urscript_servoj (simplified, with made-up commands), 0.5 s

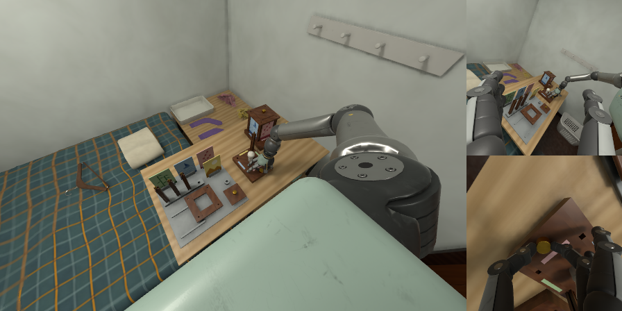R joints 52 66 -95 80 -44 -5 52, 426 -471 55, 6 7 -100, 64 76 9, 20, tips 0 -21 144, 23 82 144, 0 17 146, -23 77 145. L joints -9 134 -65 130 77 42 -158, 373 317 580, 51 -85 -9, -78 -51 38, 126, tips 0 76 145, 23 -74 147, 0 -74 147, -23 -74 147. Torso joints 930. Base. Head -35 53. Camera 114 -42 868, 49 -34 -80, -57 -82 0
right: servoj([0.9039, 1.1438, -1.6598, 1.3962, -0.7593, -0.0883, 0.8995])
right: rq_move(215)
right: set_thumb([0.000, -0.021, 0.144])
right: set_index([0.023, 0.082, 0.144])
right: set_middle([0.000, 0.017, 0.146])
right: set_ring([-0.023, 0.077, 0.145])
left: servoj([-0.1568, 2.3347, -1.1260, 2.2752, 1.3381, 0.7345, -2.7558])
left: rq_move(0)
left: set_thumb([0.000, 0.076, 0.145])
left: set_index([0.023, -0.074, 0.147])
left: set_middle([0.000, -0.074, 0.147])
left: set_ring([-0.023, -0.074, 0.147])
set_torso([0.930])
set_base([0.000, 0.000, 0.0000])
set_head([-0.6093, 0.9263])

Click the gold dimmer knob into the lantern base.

right: servoj([0.9027, 1.1430, -1.6595, 1.3947, -0.7579, -0.0882, 0.8990])
right: rq_move(193)
right: set_thumb([0.000, -0.026, 0.145])
right: set_middle([0.000, 0.022, 0.146])
right: set_ring([-0.023, 0.077, 0.146])
set_base([0.000, 0.000, 0.0001])
set_head([-0.6069, 0.9254])
